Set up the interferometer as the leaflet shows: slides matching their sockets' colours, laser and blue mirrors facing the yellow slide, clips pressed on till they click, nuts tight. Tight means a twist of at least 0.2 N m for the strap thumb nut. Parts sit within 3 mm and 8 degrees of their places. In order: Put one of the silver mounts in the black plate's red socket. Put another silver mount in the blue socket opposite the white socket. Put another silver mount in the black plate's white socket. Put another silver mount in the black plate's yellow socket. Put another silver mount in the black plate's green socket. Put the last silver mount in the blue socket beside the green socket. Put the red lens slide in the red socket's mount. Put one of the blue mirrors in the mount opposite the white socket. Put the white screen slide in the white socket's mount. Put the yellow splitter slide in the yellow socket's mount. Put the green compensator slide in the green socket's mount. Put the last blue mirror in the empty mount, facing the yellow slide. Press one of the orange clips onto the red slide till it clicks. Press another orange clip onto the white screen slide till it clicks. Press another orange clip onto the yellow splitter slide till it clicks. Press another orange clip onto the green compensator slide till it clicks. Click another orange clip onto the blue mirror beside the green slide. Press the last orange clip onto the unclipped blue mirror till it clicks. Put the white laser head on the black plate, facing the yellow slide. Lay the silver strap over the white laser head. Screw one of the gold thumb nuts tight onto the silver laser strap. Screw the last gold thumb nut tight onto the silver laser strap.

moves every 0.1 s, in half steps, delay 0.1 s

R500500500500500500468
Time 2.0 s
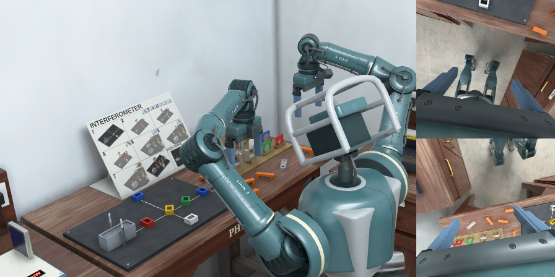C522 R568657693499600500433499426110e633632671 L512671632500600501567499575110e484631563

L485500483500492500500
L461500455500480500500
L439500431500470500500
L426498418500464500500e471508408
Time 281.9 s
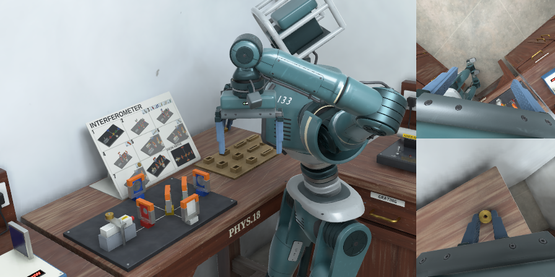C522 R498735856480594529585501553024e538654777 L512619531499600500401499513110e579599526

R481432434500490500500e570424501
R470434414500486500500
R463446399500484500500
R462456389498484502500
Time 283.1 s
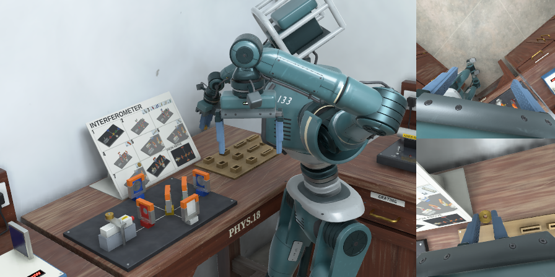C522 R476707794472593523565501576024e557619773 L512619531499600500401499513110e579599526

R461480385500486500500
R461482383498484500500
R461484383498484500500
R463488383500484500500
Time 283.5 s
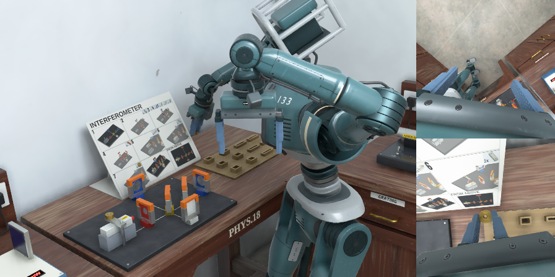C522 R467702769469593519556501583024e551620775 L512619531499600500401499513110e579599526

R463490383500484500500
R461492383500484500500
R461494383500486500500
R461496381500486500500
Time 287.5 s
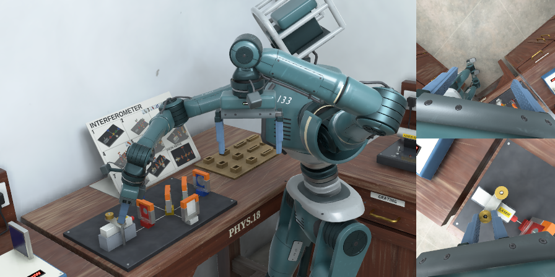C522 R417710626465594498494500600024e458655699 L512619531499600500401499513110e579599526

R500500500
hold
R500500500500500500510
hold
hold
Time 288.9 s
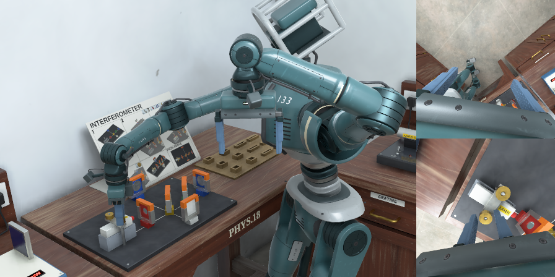C522 R417711626499600499494501600034e458654689 L512619531499600500401499513110e579599526

hold
R498502500500492500500
R500502500500452500500
R500500500500408500500
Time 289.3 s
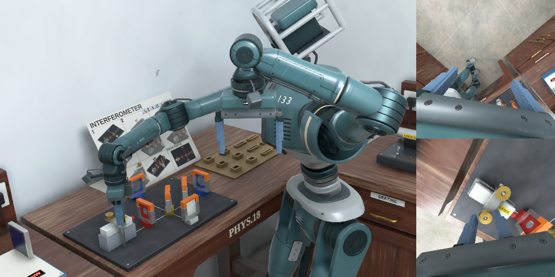C522 R417711626500600499491501600034e459654689 L512619532499600500401499513110e579599526

R500500500500388500500
R500500500500384500500
R500500500500384502500
R500500500500384502500
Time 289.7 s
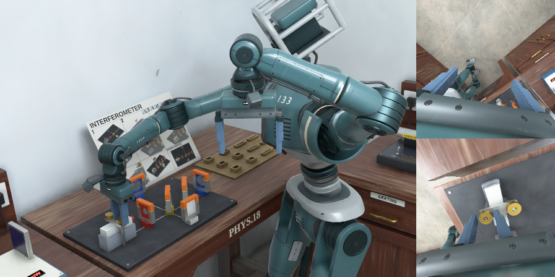C522 R417711626500600500425500566034e458652689 L512619532499600500401499513110e579599526

R500500500500384500500
R500500500500384500500
R500500500500384500500
R500500500500384500500
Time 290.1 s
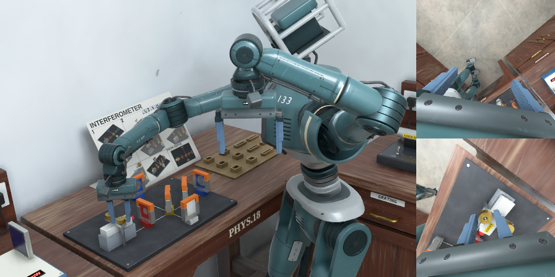C522 R417711626500600500401500485034e458651689 L512619531499600500401499513110e579599526

R500500500500386500500
R500500500500384500500
R500500500500384500500
R500500500500384500500
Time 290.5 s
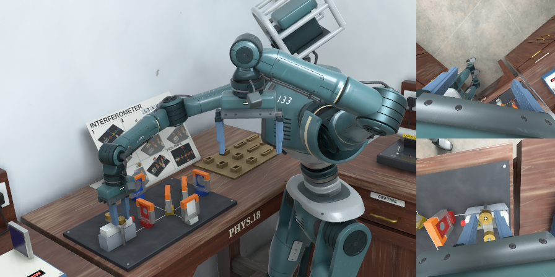C522 R417711626500600500439499421034e458650689 L512619531499600500401499513110e579599526

R500500500500384500500
R500500500500384500500
R500500500500384500500
R500500500500392500500
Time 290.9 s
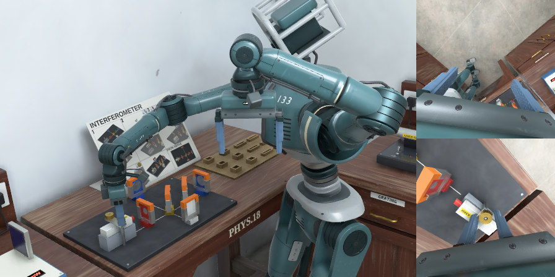C522 R417711626500600499532499405034e458649689 L512619531499600500401499513110e579599526

R500500500500432500500
hold
hold
hold
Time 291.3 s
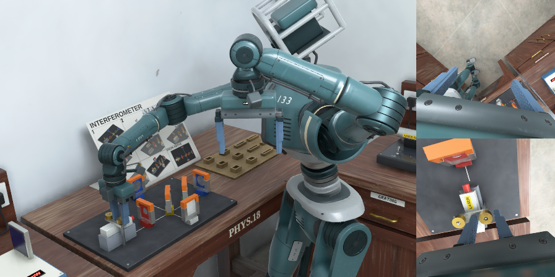C522 R417711626500600499575499433034e457649689 L512619531499600500401499513110e579599526

R500500500500500500466
hold
hold
hold
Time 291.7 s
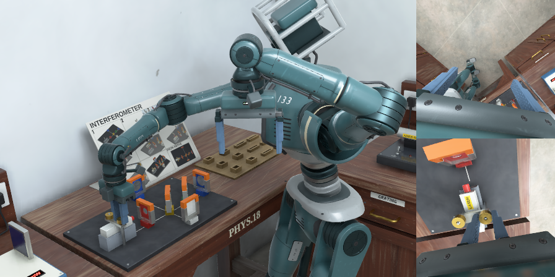C522 R417711626500600499575499433025e457649689 L512619531499600500401499513110e579599526

R500502500
R500504500
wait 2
R500504500500546500500
R500504500500594500500
R500504500500610500500
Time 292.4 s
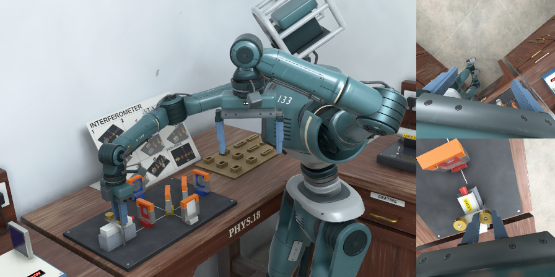C522 R417711626500600499557499418024e457649689 L512619532499600500401499513110e579599526

R500504500500612500500
R500504500500614500500
R500504500500614500500
R500504500500612500500
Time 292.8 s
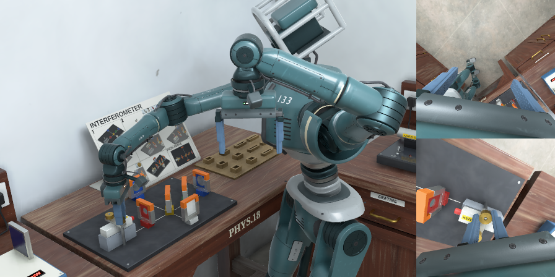C522 R417711626500600499478499403024e458649689 L512619532499600500401499513110e579599526

R500504500500612498500
R500504500500612498500
R500504500500612500500
R500504500500614500500
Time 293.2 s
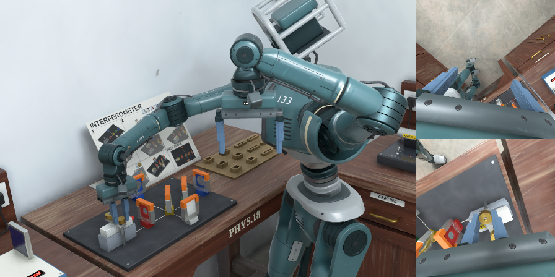C522 R417711626500600500413500451024e458650689 L512619532499600500401499513110e579599526

R500504500500614500500e502514498
R500504500500612500500
R500504500500612500500
R500504500500614500500
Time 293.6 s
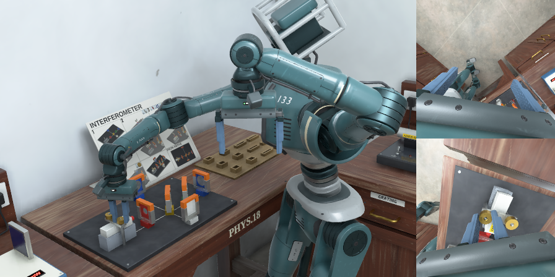C522 R417711626500600500405500531024e458652689 L512619532499600500401499513110e579599526

R500504500498614500500
R500504500500612500500
R500504500500612498500
R500504500498612498500
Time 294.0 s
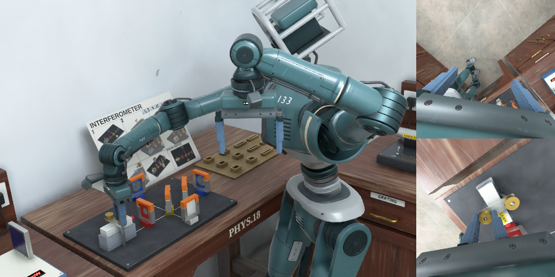C522 R417711626500600500460500592024e458653689 L512619532499600500401499513110e579599526

R500504500500612500500
R500502500500614500500
R500502500498614500500
R500502500498612500500
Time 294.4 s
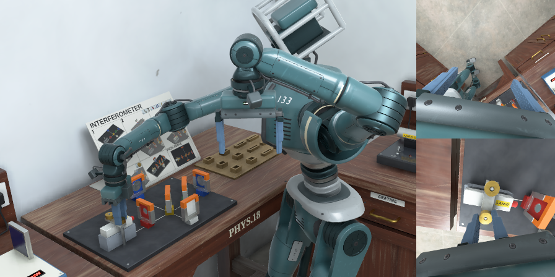C522 R417711626500600500542500591024e459654689 L512619532499600500401499513110e579599526

R498502500500612500500
R498502500500612500500
R498502500498612500500
R498502500498610500500
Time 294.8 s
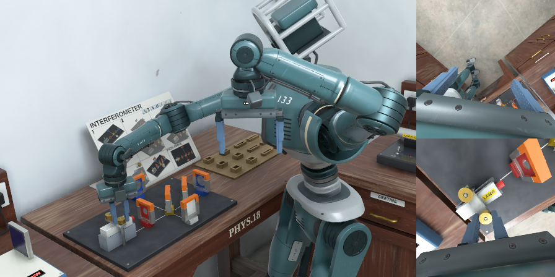C522 R417711626500600500595500530024e459656688 L512619532499600500401499513110e579599526

R498502500500604500500
R498502500500566500500
hold
hold
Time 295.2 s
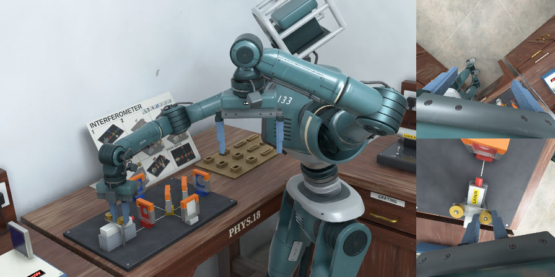C522 R417711626500600500596500471024e459657688 L512619532499600500401499513110e579599526

hold
R498502500500500500510
R498502500500500500509
hold
hold
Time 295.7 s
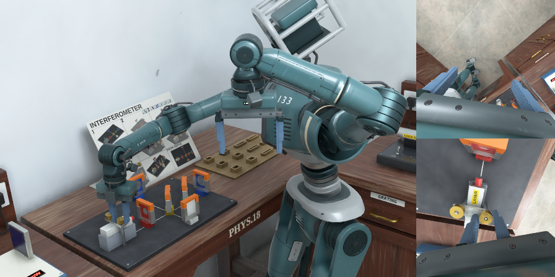C522 R417712626500600500595500470033e460657688 L512619531499600500401499513110e579599526

R502500498500472500500
R502500498500426500500
R500500500500392500500
R500500502500382500500
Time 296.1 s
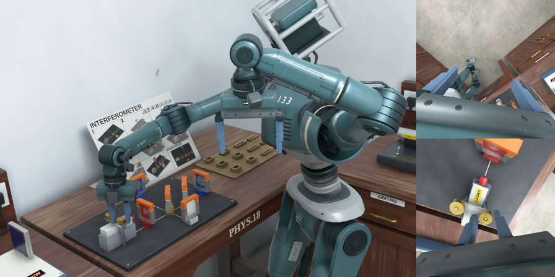C522 R417712626500600500600500495033e459657688 L512619531499600500401499513110e579599526

R500500500500380500500
R500500500500380500500
R500500500500382500500
R500500500500382500500
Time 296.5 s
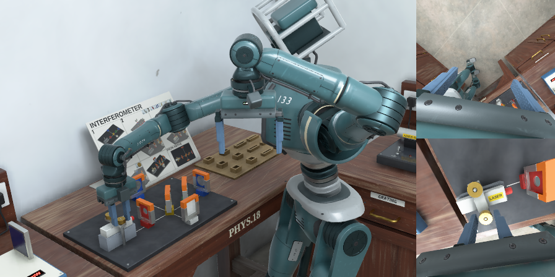C522 R417712626500600500566500575033e459655688 L512619532499600500401499513110e579599526

R500500500500380500500
R500500502500380500500
R500500500500380500500
R498500500498380500500
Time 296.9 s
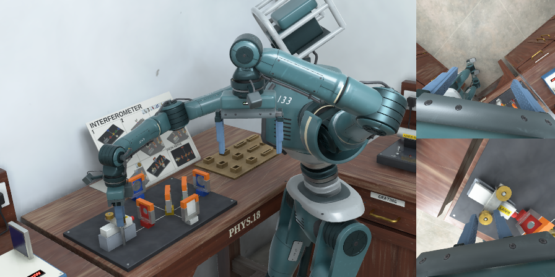C522 R417712626500600500483500599033e458653689 L512619531499600500401499513110e579599526

R500500500500380500500
R500500500500382500500
R500500498500382500500
R500500500500380500500
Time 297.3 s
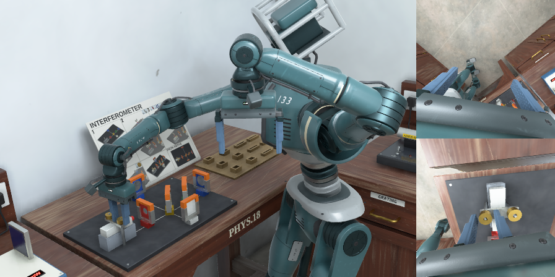C522 R417712626500600500412500548033e458652689 L512619532499600500401499513110e579599526

R500500500500380500500
R500500500500380500500
R500500500500380500500
R500500500500380500500
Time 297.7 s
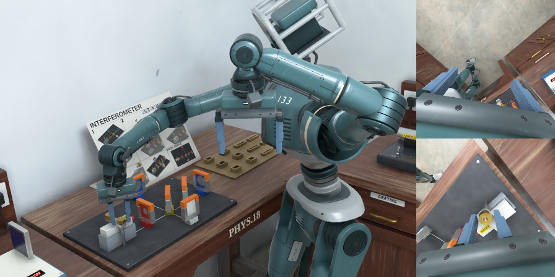C522 R417712626500600500408500461033e458651689 L512619532499600500401499513110e579599526

R500502500500382500500
R500502500500382500500
R500500500500380500500
R500500500500380500500
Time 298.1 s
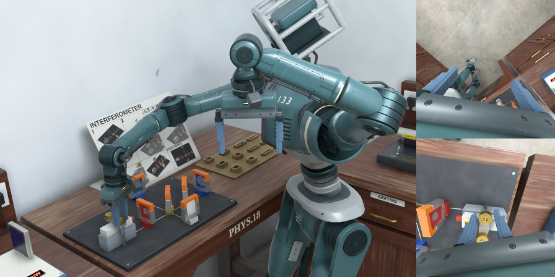C522 R417712626500600500472500404033e458650689 L512619531499600500401499513110e579599526

R500500500500380500500
R500500500500380500500
R500500500500408500500
R500500500500456500500
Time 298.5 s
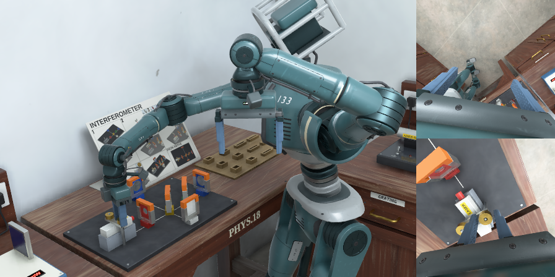C522 R417712626500600500558500419033e458649689 L512619531499600500401499513110e579599526

hold
hold
R500500500500500500467
hold
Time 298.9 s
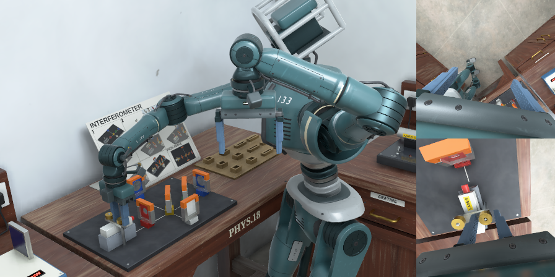C522 R417712626500600500573500432033e458649689 L512619531499600500401499513110e579599526

hold
hold
R500500500500508500500
R500500500500550500500
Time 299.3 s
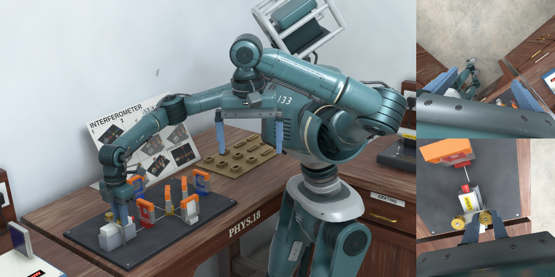C522 R417712626500600500573500432025e458649689 L512619531499600500401499513110e579599526

R500500500500594500500
R500500500500616500500
R500500500500620500500
R500500500500620500500
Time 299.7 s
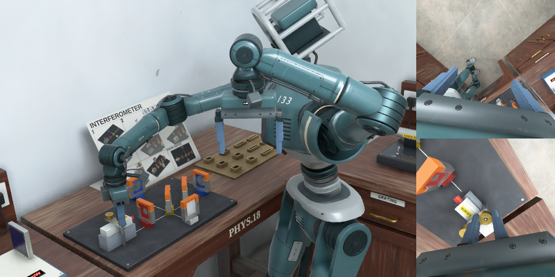C522 R417712626500600500523500403025e458649689 L512619531499600500401499513110e579599526

R500498500500618500500e502510500
R500498500500620500500
R500498500500620500500
R500498500500620500500
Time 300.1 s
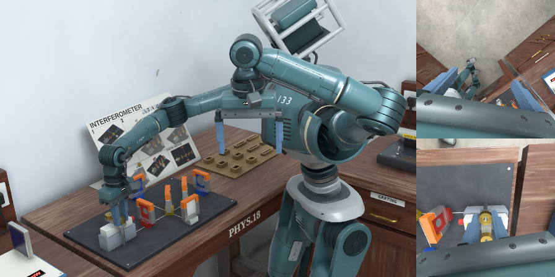C522 R417712626500600500438500421025e458651689 L512619531499600500401499513110e579599526

R500498500498620500500
R500498500498620500500
R500498500500618500500
R500498500500618500500
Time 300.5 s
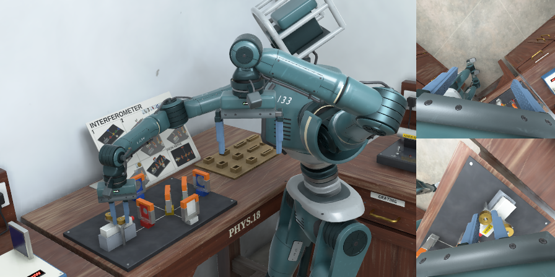C522 R417712626500600500400500499025e458652689 L512619531499600500401499513110e579599526

R500498500500620500500
R500498500500620500500
R498496500498620500500
R498496500498620500500
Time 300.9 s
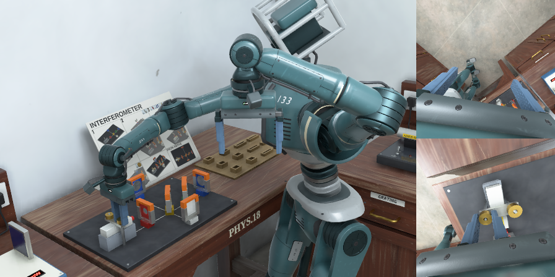C522 R417712626500600500437500577025e458653689 L512619531499600500401499513110e579599526

R498496500500620500500
R498496500500620500500
R498496500498620500500
R498496500500620500500
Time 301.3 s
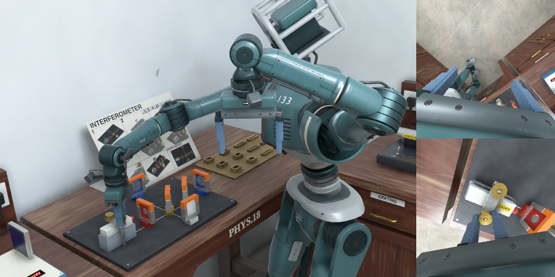C522 R417712626500600500521500598025e459654689 L512619531499600500401499513110e579599526

R498496500500620500500
R498496500500620500500
R498496500500618500500
R498496500500620500500
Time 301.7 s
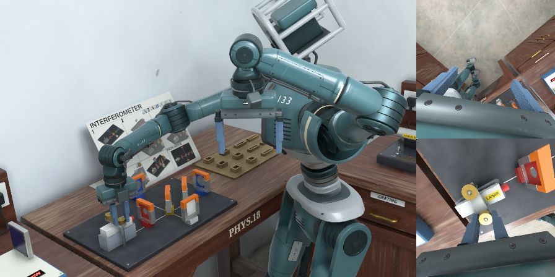C522 R417712626500600500590500545025e459656688 L512619531499600500401499513110e579599526

R498494500500612500500
R498494500500570500500
hold
R498494500500504500500
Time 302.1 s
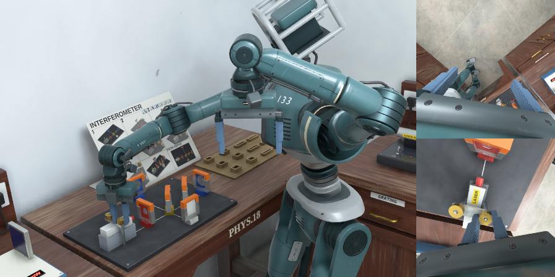C522 R417712626500600500596500472025e459657688 L512619531499600500401499513110e579599526

hold
hold
R500500500500500500500
hold
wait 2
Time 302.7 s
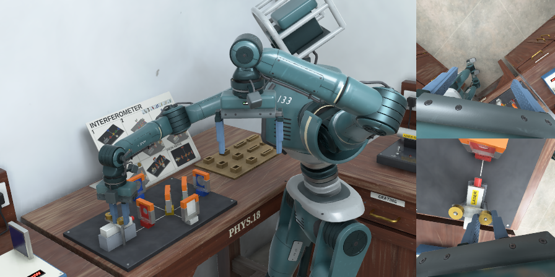C522 R417712626500600500595500470025e460657688 L512619532499600500401499513110e579599526

R500500500500500500510
R500500500500500500508
hold
hold
R500500500500496500500
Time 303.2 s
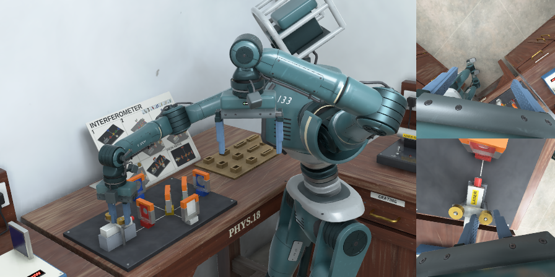C522 R417712626500600500595500470033e459657688 L512619531499600500401499513110e579599526

R500498500500460500500
R500496500500418500500
R500496500500396500500
R500498500500390500500
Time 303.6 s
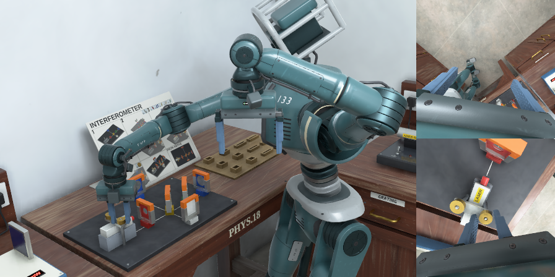C522 R417712626500600500600500500033e459656688 L512619531499600500401499513110e579599526

R500500500500388500500
R498500500500388500500
R498500502500388500500
R500500500500390500500
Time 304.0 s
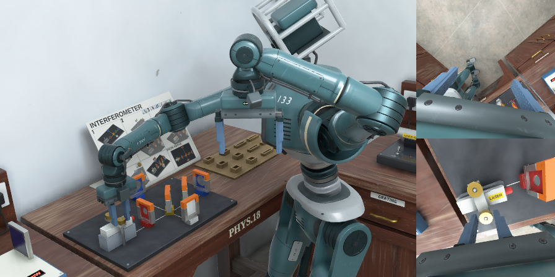C522 R417712626500600500567500574033e459654688 L512619531499600500401499513110e579599526

R500500500500390500500
R502500500500388500500
R502500500498388500500
R500500500500390500500
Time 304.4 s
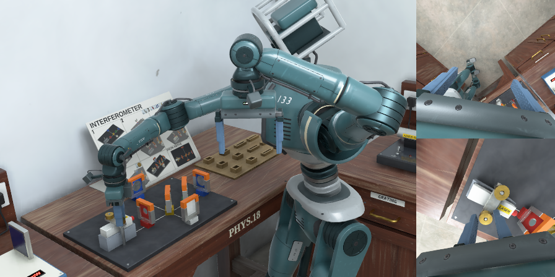C522 R417712626500600500490500600033e458653688 L512619531499600500401499513110e579599526

R498500500500390502500
R500500498500390500500
R500500502500390500500
R500500500500388500500
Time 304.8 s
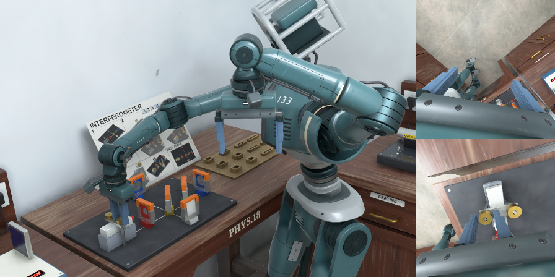C522 R417712626500600500420500560033e458652689 L512619531499600500401499513110e579599526

R500500500500388500500
R500500498500388500500
R500500500500390500500
R500500500500390500500
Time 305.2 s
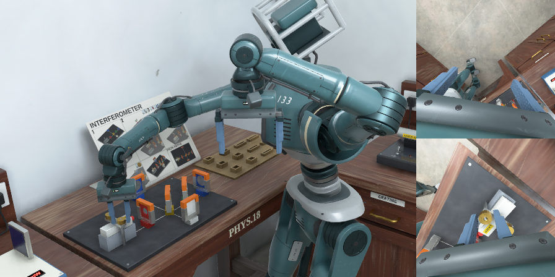C522 R417712626500600500402500481033e458651689 L512619531499600500401499513110e579599526

R500500500500390500500
R500500500500388500500
R500500500500388500500
R500500500500390500500
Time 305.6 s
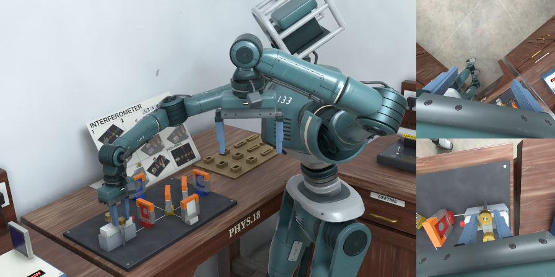C522 R417712626500600500448500414033e458650689 L512619531499600500401499513110e579599526

R500500500500390500500
R500500500500388500500
R500500500500388500500
R500500500500392500500
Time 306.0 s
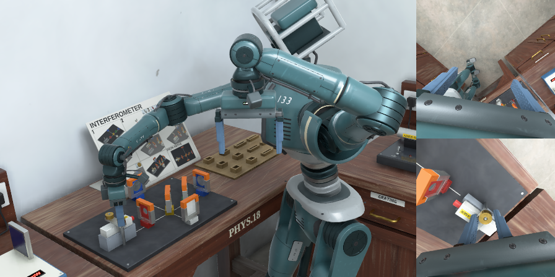C522 R417712626500600500529500404033e458649689 L512619531499600500401499513110e579599526

R500500500500428500500
R500500500500470500500
hold
hold
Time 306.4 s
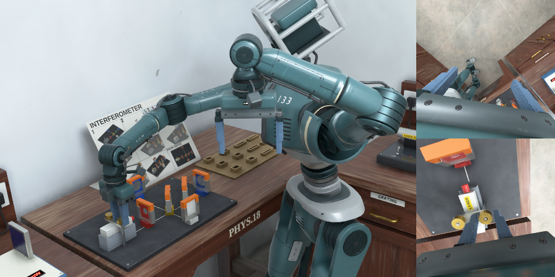C522 R417712626500600499574500433033e457649689 L512619531499600500401499513110e579599526

R500500500500502500467
hold
hold
hold
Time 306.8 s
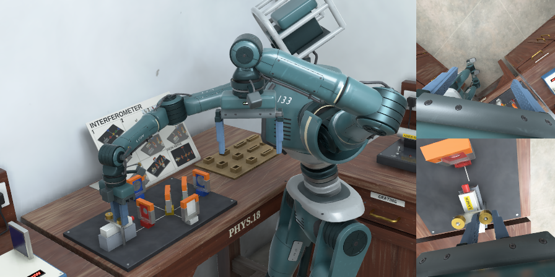C522 R417712626500600499574500432025e457649689 L512619531499600500401499513110e579599526

R500500500500502500500
R500500500500538500500
R500500500500582500500
R500500500500604500500
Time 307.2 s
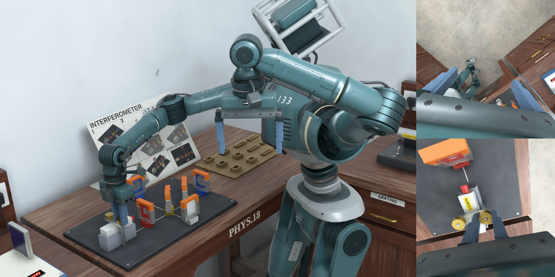C522 R417712626500600499565500424024e457649689 L512619531499600500401499513110e579599526

R500500500500610500500
R500500500500612500500
R500500500500612500500
R500498500500610500500
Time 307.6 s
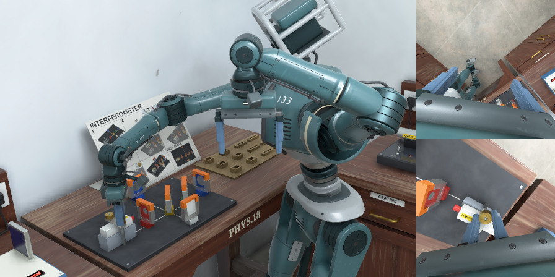C522 R417712626500600499491499400024e458649689 L512619532499600500401499513110e579599526

R500498500500610498500
R500498500500612498500
R500498500500612500500
R500498500500612500500
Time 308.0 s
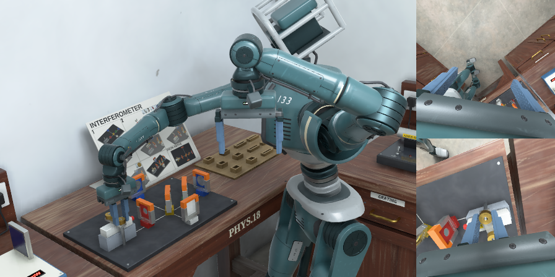C522 R417712626500600500420500440024e458650689 L512619532499600500401499513110e579599526

R500498500500612500500e502512500
R500498500500610500500
R498498500500610500500
R498498498500612500500
